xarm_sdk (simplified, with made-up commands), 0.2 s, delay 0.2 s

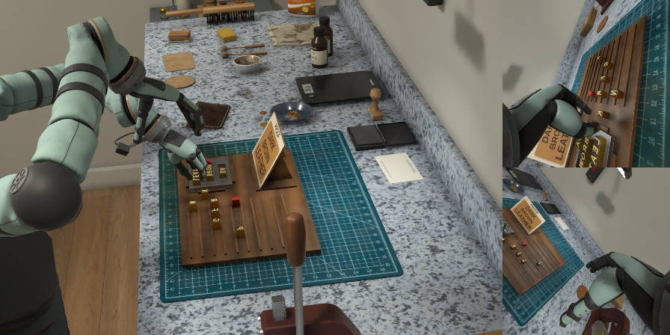R 419 -207 326, 0 0 -100, 100 0 0, 81, tips 13 -10 103, 18 89 104, 3 90 105. L 504 84 67, 27 9 -96, -71 69 -13, 10, tips 13 -23 105, 13 -56 105, 6 -37 62. Base. Camera 260 -1457 952, 20 85 -49, 96 -27 -6
right.set_servo_cartesian([419.3, -206.6, 326.2, 180.0, 0.0, 90.1])
right.set_gripper_position(850)
right.move_thumb(12.6, -10.3, 103.3)
right.move_index(17.8, 89.0, 104.3)
right.move_middle(3.4, 89.6, 105.3)
left.set_servo_cartesian([503.9, 83.9, 67.1, -172.2, 14.6, -132.1])
left.set_gripper_position(108)
left.move_thumb(12.9, -23.3, 104.7)
left.move_index(13.2, -55.6, 105.2)
left.move_middle(5.5, -36.6, 62.1)
base.move(0.0, 0.0, 0.0)

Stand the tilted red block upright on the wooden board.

left.set_servo_cartesian([521.3, 127.2, 67.5, -171.3, 22.6, -147.5])
left.set_gripper_position(106)
left.move_thumb(12.7, -23.0, 104.7)
left.move_index(13.1, -55.5, 105.2)
left.move_middle(5.5, -36.7, 62.2)
